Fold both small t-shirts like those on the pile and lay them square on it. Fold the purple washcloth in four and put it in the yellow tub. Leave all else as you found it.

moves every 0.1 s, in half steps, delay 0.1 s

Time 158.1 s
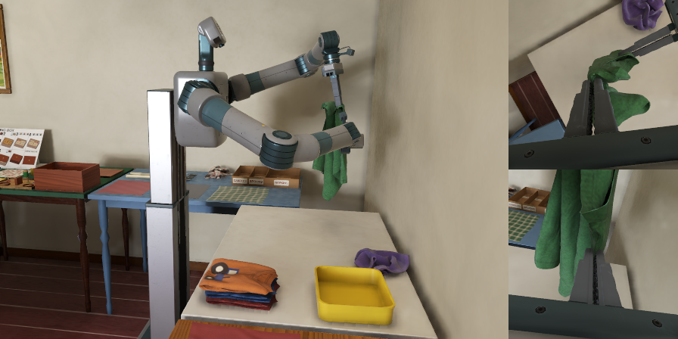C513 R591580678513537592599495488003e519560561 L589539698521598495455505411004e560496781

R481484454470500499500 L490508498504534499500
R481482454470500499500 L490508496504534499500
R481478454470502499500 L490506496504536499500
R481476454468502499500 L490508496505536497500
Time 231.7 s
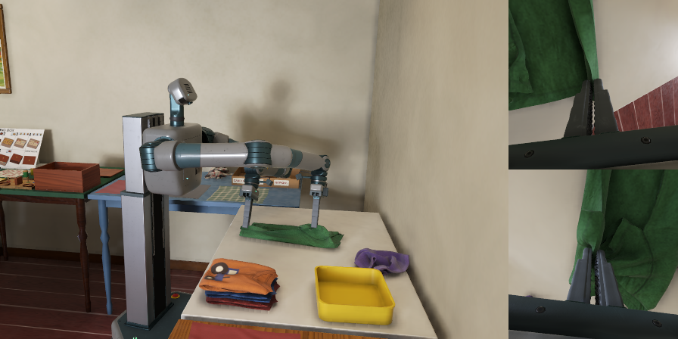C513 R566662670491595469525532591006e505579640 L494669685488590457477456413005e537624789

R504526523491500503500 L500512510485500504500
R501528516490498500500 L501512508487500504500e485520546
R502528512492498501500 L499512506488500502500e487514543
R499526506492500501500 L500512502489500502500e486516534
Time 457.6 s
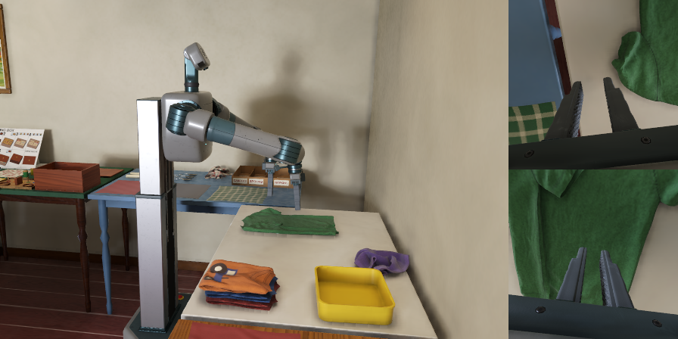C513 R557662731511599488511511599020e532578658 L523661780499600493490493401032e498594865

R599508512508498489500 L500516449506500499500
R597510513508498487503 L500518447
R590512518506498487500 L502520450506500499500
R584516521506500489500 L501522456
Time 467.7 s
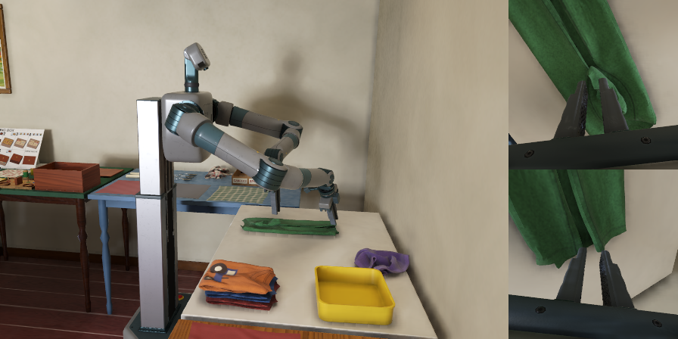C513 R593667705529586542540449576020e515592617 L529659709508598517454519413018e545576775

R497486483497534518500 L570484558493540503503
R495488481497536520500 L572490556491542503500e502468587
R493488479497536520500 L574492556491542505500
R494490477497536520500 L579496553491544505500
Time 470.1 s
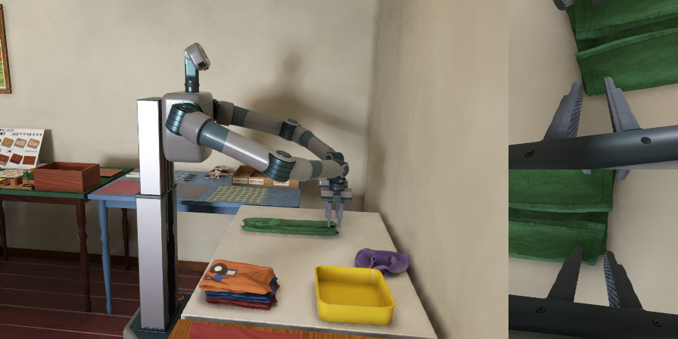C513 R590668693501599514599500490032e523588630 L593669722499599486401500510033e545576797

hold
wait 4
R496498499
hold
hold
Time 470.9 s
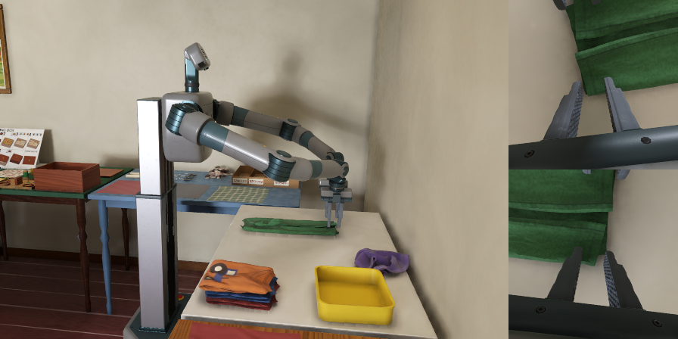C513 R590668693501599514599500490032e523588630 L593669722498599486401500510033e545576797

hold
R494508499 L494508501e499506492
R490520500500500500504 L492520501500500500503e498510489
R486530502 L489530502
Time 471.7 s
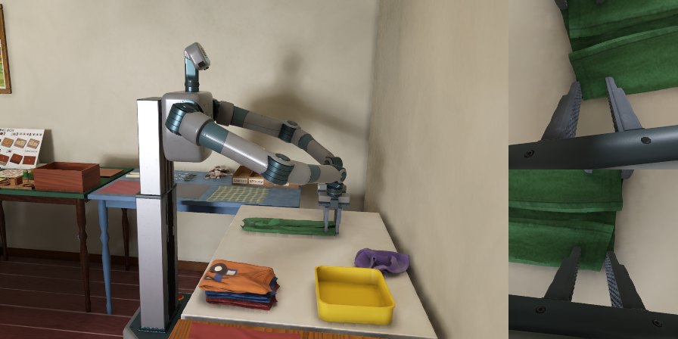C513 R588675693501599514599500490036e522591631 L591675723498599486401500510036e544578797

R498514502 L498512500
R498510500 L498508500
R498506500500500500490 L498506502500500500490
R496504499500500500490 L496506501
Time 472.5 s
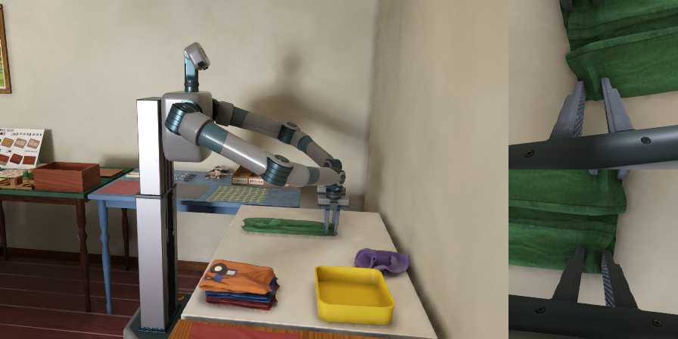C513 R587677693501599514599500490018e522592631 L591677723499599486401500510018e544580796

R492502501500500500497 L489504502500500500497
R492502501 L489504502
R492502499500500500494 L489504502500500500493
R492502499 L490504500
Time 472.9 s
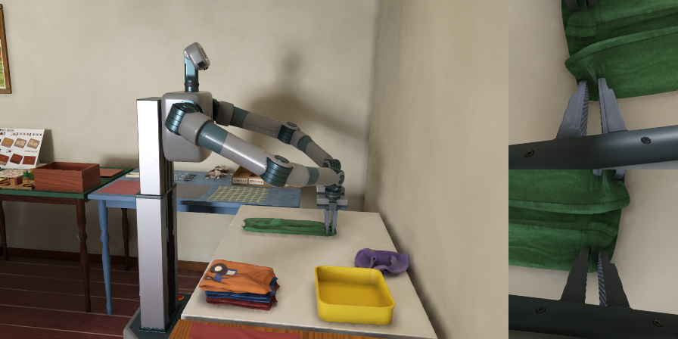C513 R586677693501599514599500490009e521592630 L590677723499599486401501510009e544580797

R492502499498500500497 L490504500500500502497
R492502501 L490504500
R492502499 L489504502
R490502498500500500500 L489504502
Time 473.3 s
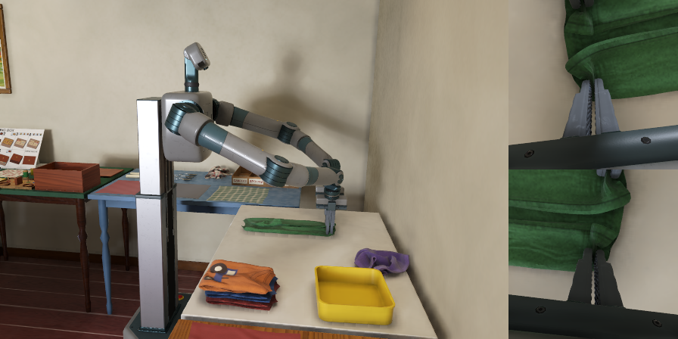C513 R586677693502599514599500490005e521592630 L589677723499599486401500510006e544580798

R490502498 L489504502
R492502499500500500490 L491504503502500500490
R494502499
hold
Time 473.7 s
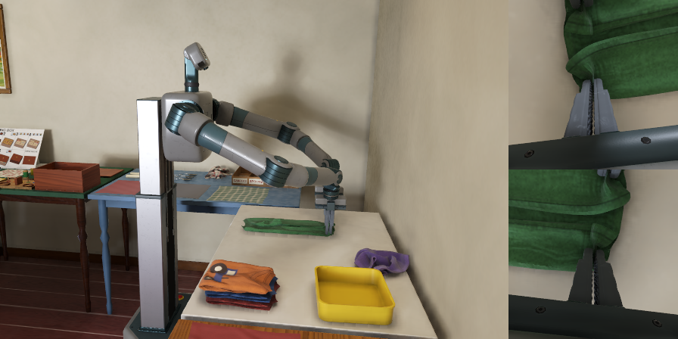C513 R585677693502599514599499490004e521593629 L589677723499599486401500510004e544580798

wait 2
R494488499 L494490501500500500500
R494474499500500498500 L491476503500500498500
R490456500499500496500 L488460502499500496500
R488446502499500494500 L486448502499500494500e504466525
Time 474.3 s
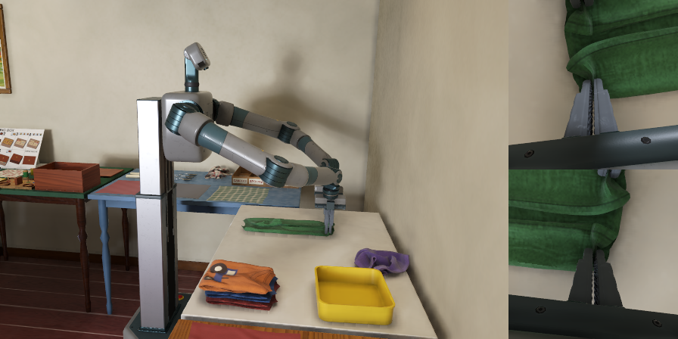C513 R585676693502599514599499490004e521592628 L588676723499599486401501510004e544580799

R484446501499500494500 L482448501499500494500e504464523
R484454499499500494500 L483456503499500494500
R488470500 L488472502
R494486501500500498500
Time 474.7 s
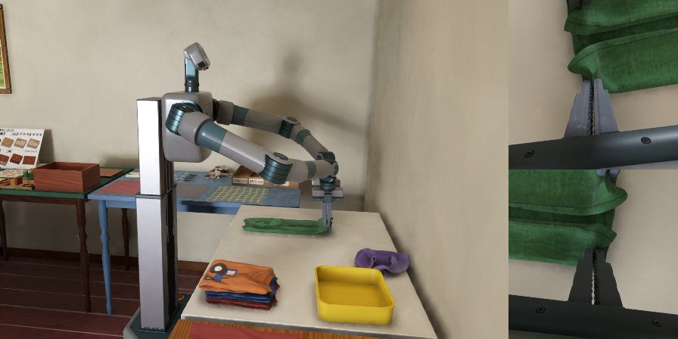C513 R582667693506599513599495490004e520588623 L586668723503599485401505510004e544573804

hold
hold
hold
hold
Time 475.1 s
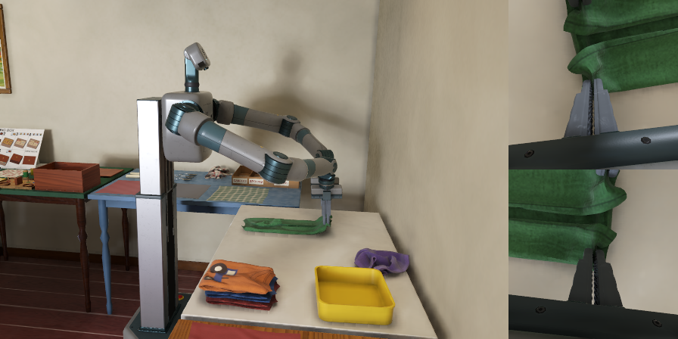C513 R582666693507599513599495490004e520588622 L585666723504599485401505510004e544573805

hold
L498496500
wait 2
R490480500501500496500 L490480500501500496500
R481460503499500494500 L482460501501500494500
R469440503500500490500 L469440503500500490500
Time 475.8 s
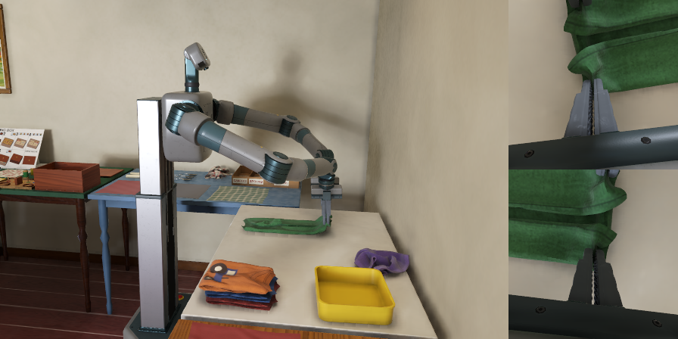C513 R582666693507599513599495490004e520587622 L585666723504599485401505510004e544572805

R459432506498500489500 L459432506500500490500
R451432504498500489500 L448432506498500489500
R446436506500500490500 L444436505498500489500
R446448506500500490500e491476470 L444448505500500490500e498466528
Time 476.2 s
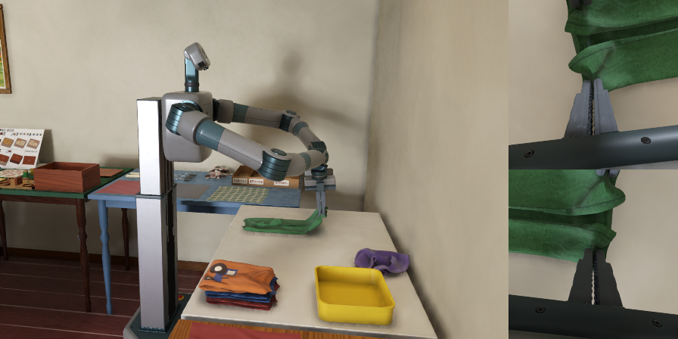C513 R576655694513598512599488490004e518583616 L579655724510598485401512510004e544566811

R451458504499500492500 L451460504499500492500
R465474503 L465476503
hold
hold
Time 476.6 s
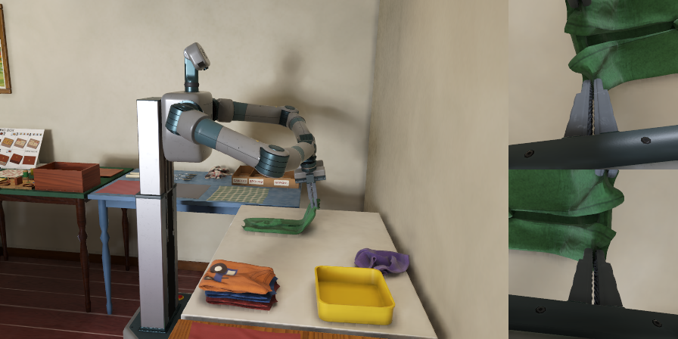C513 R568647695519597512598482490004e517580611 L571648725516597484402517510004e543561816

hold
hold
hold
R496498501
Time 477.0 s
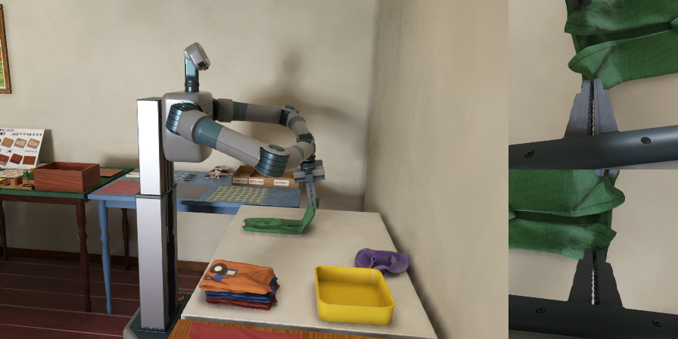C513 R567647695518598512598483490004e517579611 L570647725515598484402517510004e543561816

B496500500
B485499500
B469499500
B454499499
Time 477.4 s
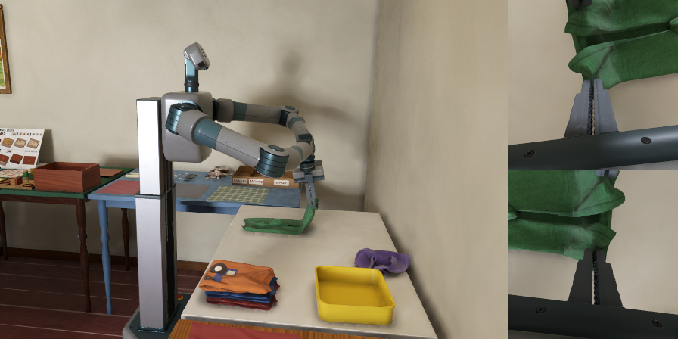C513 R566648695518598512598483490004e514579611 L569648725515598484402516510004e541560816

B444498499
B440498499
L500498502500500498500 B443498499
B451499499
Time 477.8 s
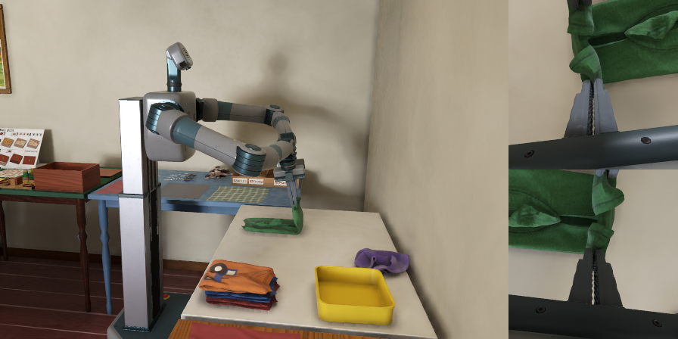C513 R543646696519598512598482490004e493579612 L546647726516597484402517510004e521560818

L506504501 B464498500
B480499500
hold
hold
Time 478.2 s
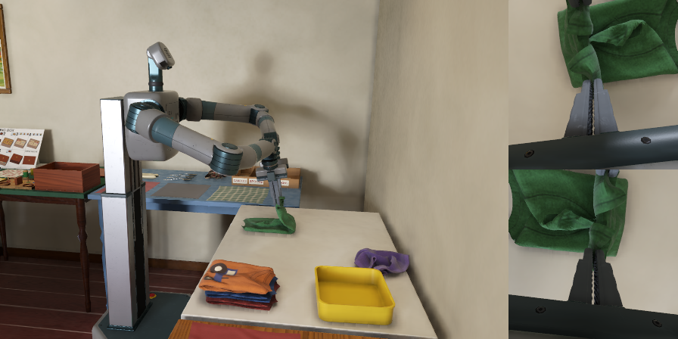C513 R527647697519598512598482489004e477580614 L530647727516597484402518510004e505561819

hold
hold
hold
hold
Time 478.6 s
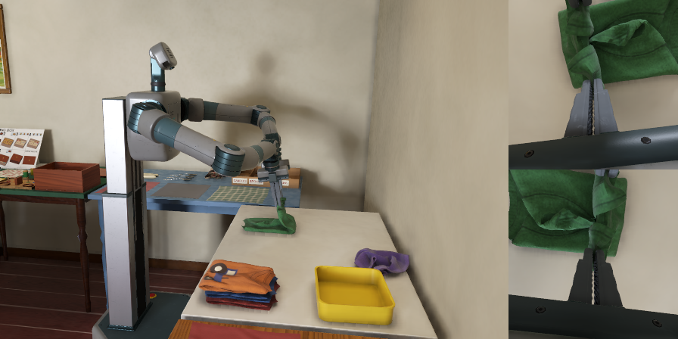C513 R529648697518598512598483489004e478580613 L532648727515598484402517510004e505561819

hold
hold
hold
hold
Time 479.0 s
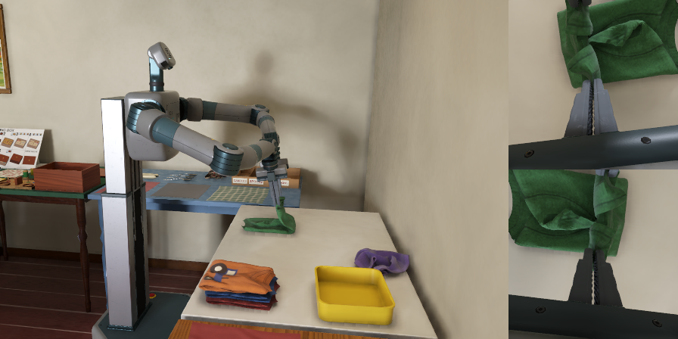C513 R528647697518598512598483489004e477579613 L531647727516597484402518510004e505560819

hold
R482502501499500494500 L482502501499500494500
R465508503500500490500 L465508505500500490500
R446518506498500486500 L446518506498500486500
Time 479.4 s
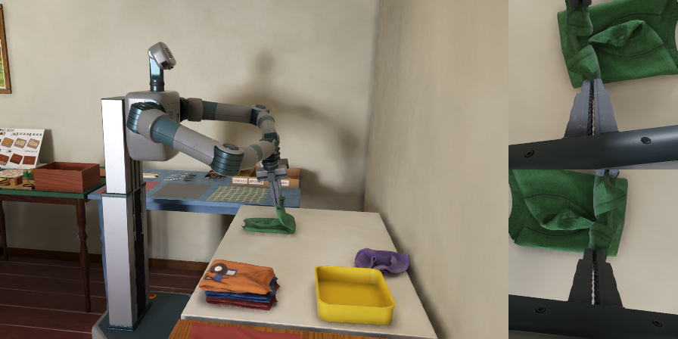C513 R528647697519597512598482489004e477580613 L531647727516597484402518510004e505560819

R436526506499500482500 L436524506499500482500
R432536507497500479500 L432536507499500480500
R430544505498500477500 L430544507498500477500
R432550505498500477500 L430550507498500477500
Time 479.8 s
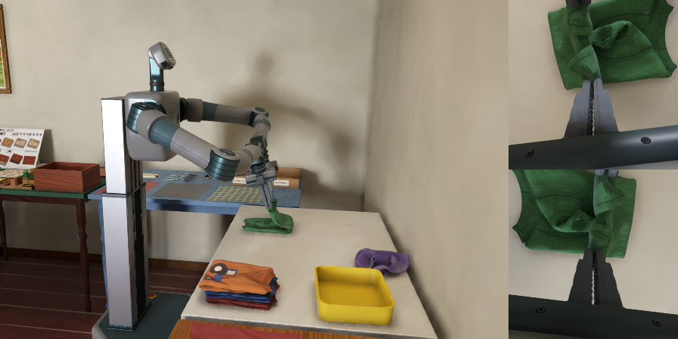C513 R518652698529595511595472490004e473585610 L521652728526595483405528510004e504565821

R432552505498498477500 L432552505498500477500
R438552506498498477500 L439552504498500477500
R444552505497500479500 L445552503497500479500
R455550505499500482500 L455548503497500481500e485562490
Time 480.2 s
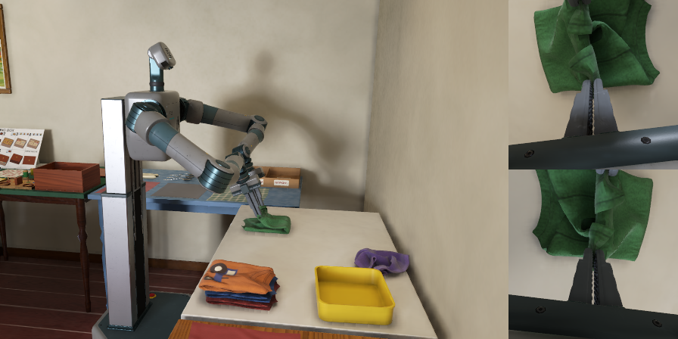C513 R507660699542590509591459491004e468595609 L510661729539590482409541510004e501577821

R463542504499500484500 L463542502498500486500
R477526502 L477526502500500490500
R488512502
L496502501
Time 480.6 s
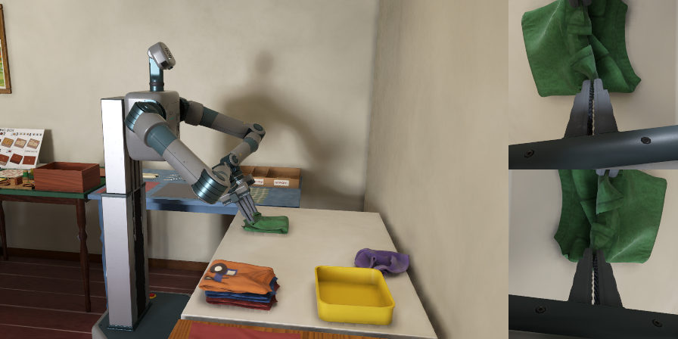C513 R500668700550586509586450491004e462604610 L503668729547586481413549509004e499587819

hold
hold
hold
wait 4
R496496499500500500510 L496496501500500500510
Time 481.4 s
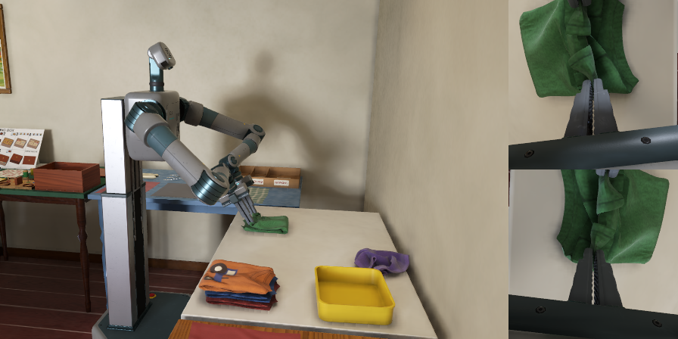C513 R500669700550586509586450491004e462604610 L503669730548586481414550509004e499587819

R492494501500500500516 L491494503500500500516
R490492500 L488492502
R488488502 L488488502
R492476501501500504500 L492476501501500504500
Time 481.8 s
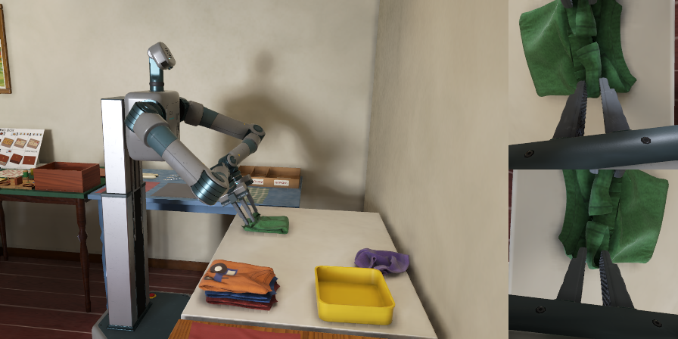C513 R499668700550586509586450491020e462604610 L502668730547586481414550509020e499587819

R498462500501500508500 L498462500501500508500
R514452498502500514500 L514452498502500514500
R529454498501500516497e531446497 L529452497501500516497
R545462497501500518500 L547462495501500518500
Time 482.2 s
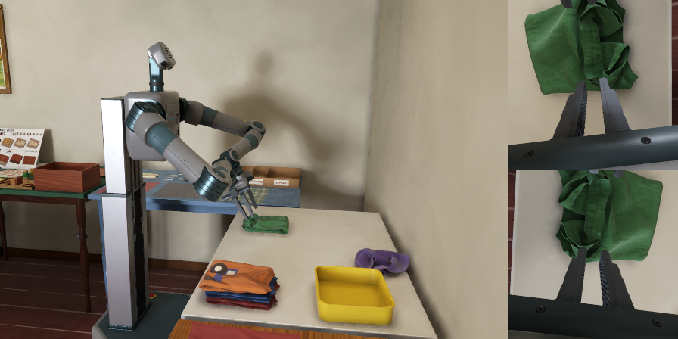C513 R499662700546588509589455491019e464601609 L502662730543589482411545509019e500583819

R558476495501500518496 L558476495501500518496
R564490494503500519500 L566492494501500518500
R566504494503500519497 L566504494501500518497
R560520493503500519500 L560520493501500518500
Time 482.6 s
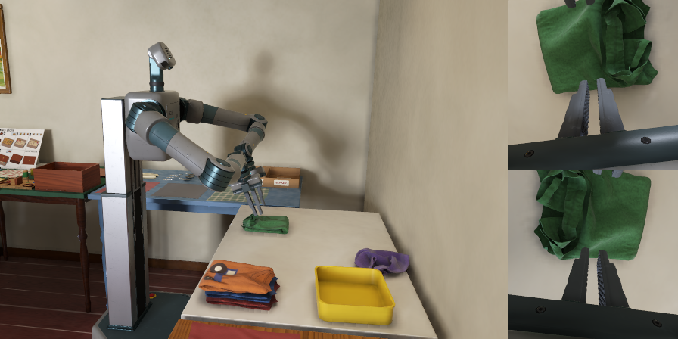C513 R509659699535593510593466490010e469592609 L513659729532593482407535510010e502574821

R550532494501500518500 L552530494501500518500e506492485
R533542497501500516500 L533542497501500516500e505504483
R514546498502500514500 L514546500502500514500
R479542503 L477544502
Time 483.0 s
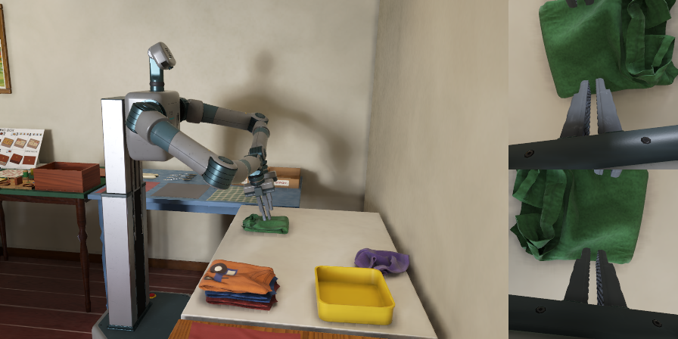C513 R518664698525596511597476490010e471590611 L521664728522596484403524510010e503572820

R449534504501500504503 L446534506501500504503
R430522507500500500500 L430520507500500500503
R430512507500500500497 L430512507500500500503
R434508508 L434506506500500500496
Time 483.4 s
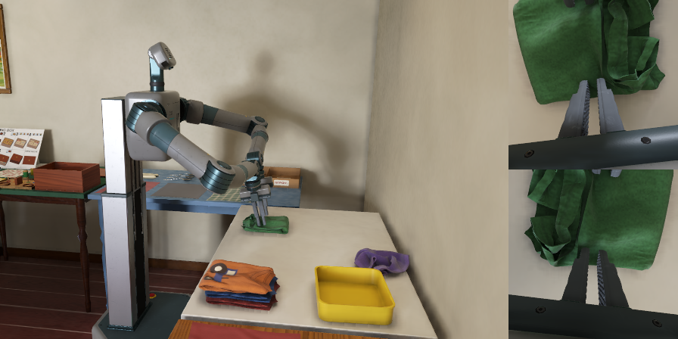C513 R510670698522597512597479490013e469594611 L513670729519597484403521510013e502576819

R436506506e489512494 L436506506
R434506506 L434506506
R434504508 L434506508
R434506508 L434506508e494520501
